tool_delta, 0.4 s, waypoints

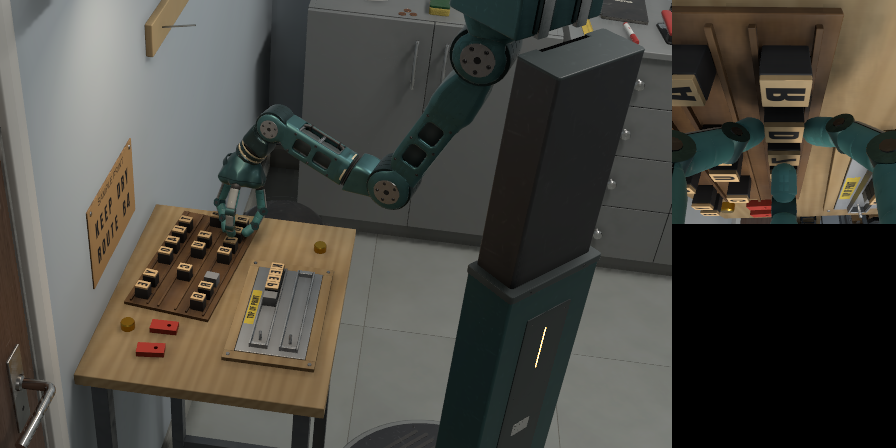R -128 1194 1629, -10 90 -43, 74 -22 -63, 31, tips 0 -24 152, 21 12 153, -21 12 152. Base. Camera 1239, 4 58 81, 100 -7 0

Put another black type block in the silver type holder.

R500500500500500500490t500506498i492496497m506497498 B500500500
